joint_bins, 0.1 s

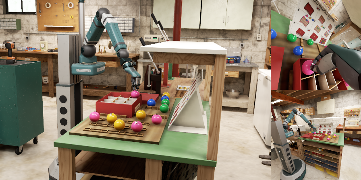R joints 43 35 107 0 0, 506 -392 969, 2 -2 -100, 73 -68 3, 1, tips 15 35 124, 16 58 125, 6 44 66. Torso joints 689. Base. Camera 800 -2043 1308, -17 96 -20, 98 18 3

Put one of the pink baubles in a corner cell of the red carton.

128 133 128 123 128 1 128 128 128 128 128 128 128 128 128 128 128 128 128
